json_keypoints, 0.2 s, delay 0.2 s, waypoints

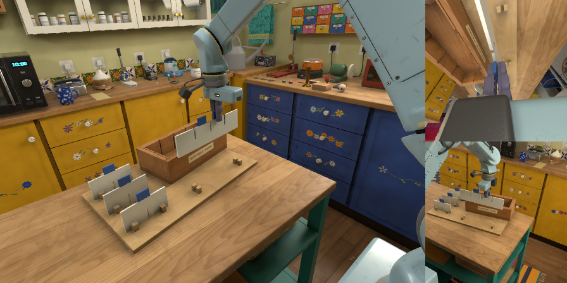R 601 -59 1047, 0 0 -100, -99 -17 1, 3. Base. Camera 102 328 1279, 72 -53 -44, -61 -79 -5
{"arm": {"points": [601.5, -58.6, 1166.9, 612.4, -57.1, 1046.8, 589.4, -61.1, 1046.9]}, "base": [0.0, 0.0, 0.000]}

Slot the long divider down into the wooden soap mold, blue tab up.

{"arm": {"points": [692.7, -53.1, 1166.9, 702.4, -51.6, 1046.9, 682.4, -54.8, 1047.0]}, "base": [-0.1, 0.2, 0.000]}
